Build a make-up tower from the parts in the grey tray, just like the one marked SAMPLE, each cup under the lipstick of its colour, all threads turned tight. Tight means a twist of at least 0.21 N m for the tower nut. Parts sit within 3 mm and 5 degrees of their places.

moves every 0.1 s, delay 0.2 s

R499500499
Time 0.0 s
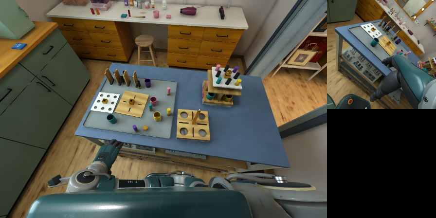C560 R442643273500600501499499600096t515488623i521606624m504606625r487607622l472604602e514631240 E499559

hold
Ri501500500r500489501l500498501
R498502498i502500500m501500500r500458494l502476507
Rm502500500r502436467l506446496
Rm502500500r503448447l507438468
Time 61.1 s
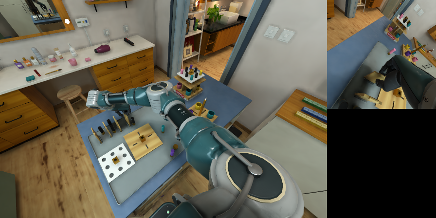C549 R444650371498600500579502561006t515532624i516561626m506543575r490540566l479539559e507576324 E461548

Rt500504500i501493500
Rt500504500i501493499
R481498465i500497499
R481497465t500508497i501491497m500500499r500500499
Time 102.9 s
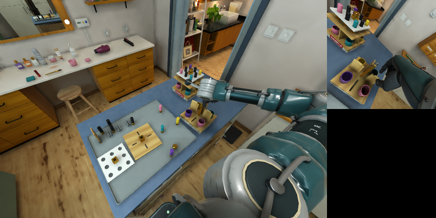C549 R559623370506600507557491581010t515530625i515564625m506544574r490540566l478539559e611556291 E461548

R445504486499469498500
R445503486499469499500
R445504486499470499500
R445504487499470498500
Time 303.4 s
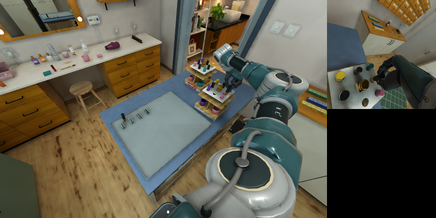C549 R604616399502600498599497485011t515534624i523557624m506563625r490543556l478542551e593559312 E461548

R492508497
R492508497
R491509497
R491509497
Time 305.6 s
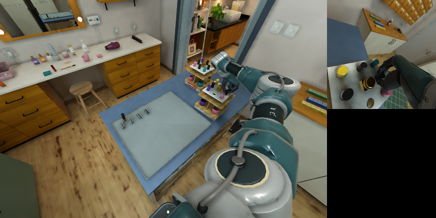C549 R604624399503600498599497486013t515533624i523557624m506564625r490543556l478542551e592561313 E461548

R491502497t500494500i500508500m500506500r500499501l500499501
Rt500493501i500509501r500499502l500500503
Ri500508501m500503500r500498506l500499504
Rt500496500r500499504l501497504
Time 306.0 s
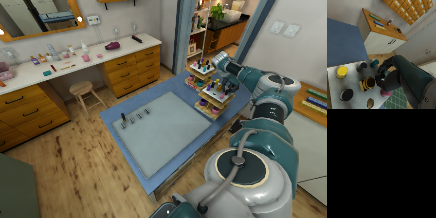C549 R604624399503600498599497486025t515528624i523565625m506569625r490542557l478541552e592561313 E461548

Rr500499506l501498505
R490496498500496501500i501501500r500499505l501500503
R489487498l500501503
R485475497501495500500r500500502l500500502
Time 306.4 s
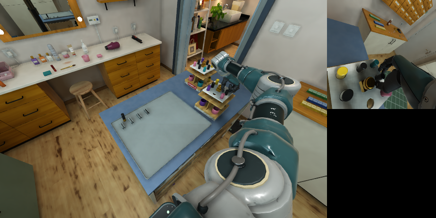C549 R604623399503600497599497486031t515524624i523569625m506570625r490541563l478539558e592561313 E461548

R478469494501494500500r500500501
R464479492501492501500
R449496490501490501500l501500500
R441508490501489501500
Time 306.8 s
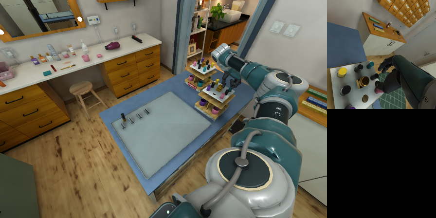C549 R598612398503600498599496490031t515524624i524569625m506570625r490540566l478539560e594558312 E461548

R440511490501489501500e463518527
R441511489500489501500
R442510488500489501500
R443511488500489502500
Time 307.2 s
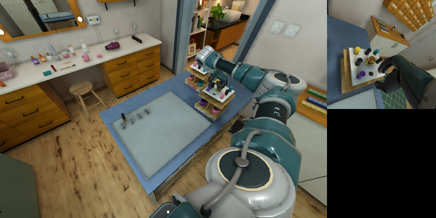C549 R573616395504600498600496505031t515524624i524569625m506570625r490540566l479540559e592559314 E461548

R442512488501489502500
R441511488501489502500
R441510487500489502500
R442510487500489501500
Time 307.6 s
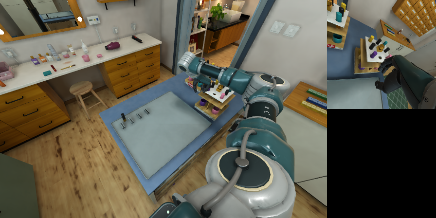C549 R552620392503600499599497517031t515524624i524569625m506570625r490540566l479540559e585564318 E461548

R442510487500489501500e442521526
R441510487500489502500e440519524
R440509487501488502500
R440510485501488502500
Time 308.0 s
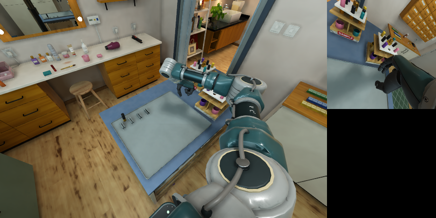C549 R527624389502600499595498531031t515524624i524569625m506570625r490540566l479540559e575569324 E461548

R440510484500488502500
R440509484500488502500
R439508484500487502500
R438508483500487502500e430511509
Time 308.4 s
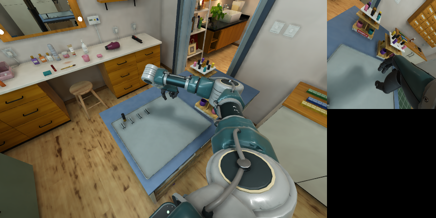C549 R504629385502600500590499544031t515524624i524569625m506570625r490540566l479540559e561575328 E461548

R437507483500487502500e428508506
R436506482501487503500e427509502
R436507479501486503500e427509498
R435506478500485503500e427507494
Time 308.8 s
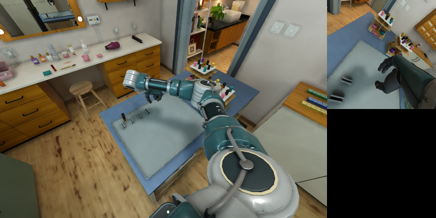C549 R484632383501600500584499554031t515524624i524569625m506570625r490540566l479540559e543578330 E461548

R433505477500485503500e424504490
R431505475500484504500e423502486
R429504472500483504500
R428504469500482505500
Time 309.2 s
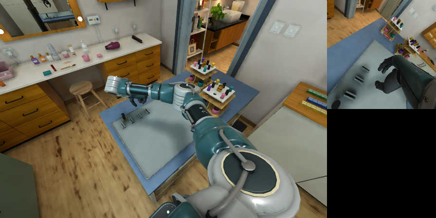C549 R458637379500600499575500566031t515524624i524569625m506570625r490540566l479540559e525580329 E461548

R427506465500481505500
R435513464500482506500
R445518463500483506500
R458515464499485506500
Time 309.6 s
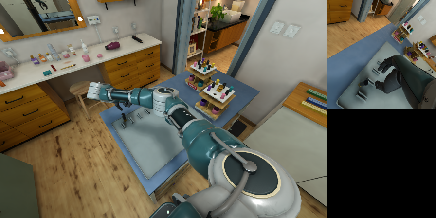C549 R441643377500600499568501573031t515524624i524569625m506570625r490540566l479540559e506582322 E461548

R464506463499486507500
R465496462
hold
R462485460499484508500
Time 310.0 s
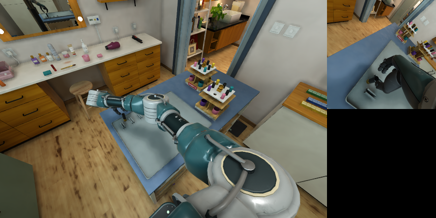C549 R439653378501600499568500573031t515524624i524569625m506570625r490540566l479540559e502585319 E461548

R461485459
hold
hold
R460490458499485508500
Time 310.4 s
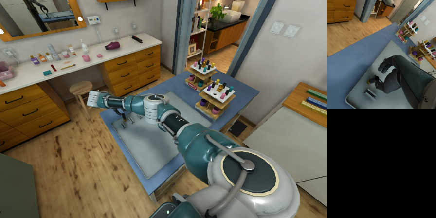C549 R439653377501600500568500574031t515524624i524569625m506570625r490540566l479540559e502585319 E461548

R458495456499485509500
R457498456498485509500
R458498457498485509500t500501500i500498500m500497500
R458494457t500507500i500493500m500492500
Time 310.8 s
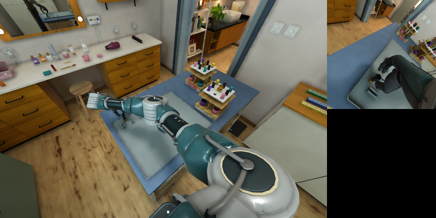C549 R438656376500600500568501574031t515524624i524569625m506570625r490540566l479540559e501586318 E461548

Rt500509500i500491500m500492500
R458484457t501505499i499498499m500498499
R457483456498483509500t500499500i500499500m500498500
Rt500498500i500498500m500498500
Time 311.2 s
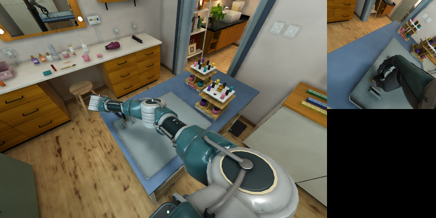C549 R438659377500600500568500573017t515531624i524563625m506563625r490540566l479540559e500587316 E461548

Rt500506499i500495500m500495499r500500499l500500499
Rt501515496i499492498m500493497r500500497l500500497
Rt500499500i500498500m501500500r500500501l500499500
Rt500504499i499498499m500496498r500500501
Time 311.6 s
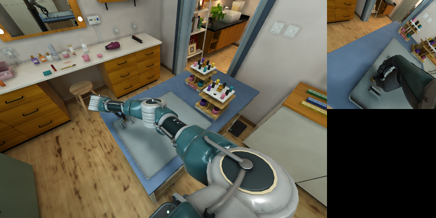C549 R438659376499600499568501574013t515532624i524560625m506561625r490540565l479540558e500588317 E461548

Rt501511497i499494498m500492497r500501498l500500499
Rt502519494i498492497m499490496r500500497l501501497
Rr500500497
Rr500500497l501501498
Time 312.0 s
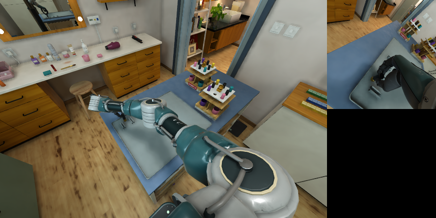C549 R438659376499600499568501574012t516532624i524558625m506560625r490541563l478539557e500588317 E461548

R460477458m500490496l501501498
R463470460499485508500r500500497l500500498
R475462465499488507500t501517494r500501497l500500498e477484495
R488456470499491506500
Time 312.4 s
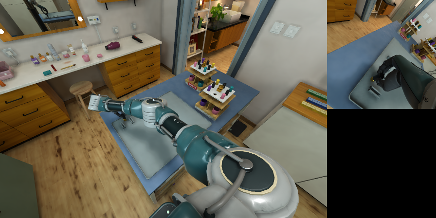C549 R439655377499600500568501573012t516532624i523559625m506560625r490540560l479540554e502587318 E461548

R506458476499494506500r500501497l500501498
R521469479499497505500
R531477483499500504500
R535479486499501504500r500501499l500501499
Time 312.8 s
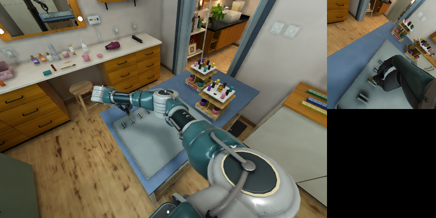C549 R454644379499600501575500566012t516533623i523559625m506560625r490541557l478541552e516583325 E461548

R536480488499502503500e514493505
R538480491500503503500
R540480494500504502500
R542482495499505502500
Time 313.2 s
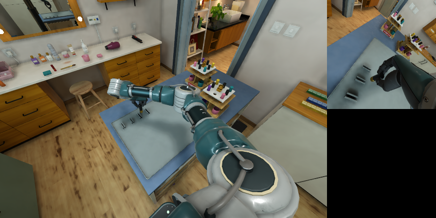C549 R473638382498600501583501556012t516533623i523559625m506560625r490542556l478542551e535580329 E461548

R544483496499505502500
R545484497500506502500
R545483499500506501500e507492501
R545484500500506501500t500517495r499501500e505491502
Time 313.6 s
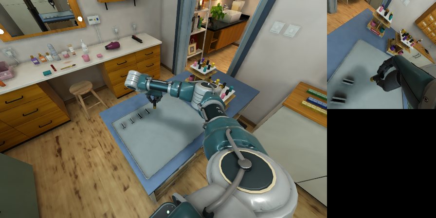C549 R496632385498600501590502544012t516533623i523559625m506560625r490542556l478542551e553578329 E461548

R546484501500507501500e504492501
R547485501500507501500e503494501
R548485501500507501500
R549485503500508501500
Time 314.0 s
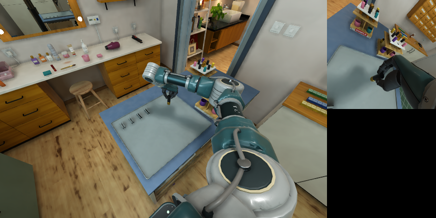C549 R518626388498600501595502530012t515532624i523559625m507560625r490543556l478542551e568572326 E461548

R549485504500508500500
R549486504500508500500
R549486504501508500500
R551486504501509501500
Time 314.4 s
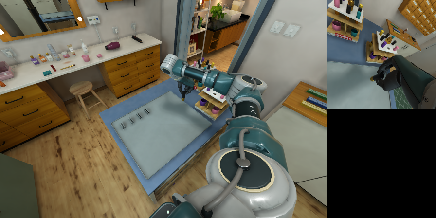C549 R543619392498600501599501514012t515532624i523559625m507560625r489543556l478542551e580566321 E461548

R551486505501509501500e488498507
R552486505500509500500
R551486506501508500500
R550487506501508501500
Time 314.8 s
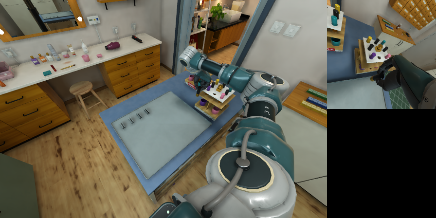C549 R566613396499600501600501499012t515532624i523559625m507560625r489543556l478542551e588561316 E461548

R546492505501508500500
R538498503501507500500t499517494i499493498
R522507501
R507512498501500500500
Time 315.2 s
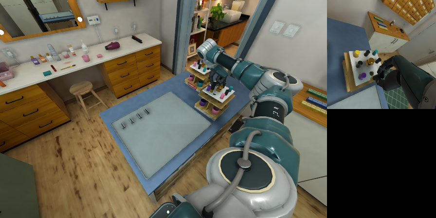C549 R585610399498600502599502487012t515533624i523558625m507560625r489543556l478542551e591559314 E461548

R498511497
hold
hold
hold
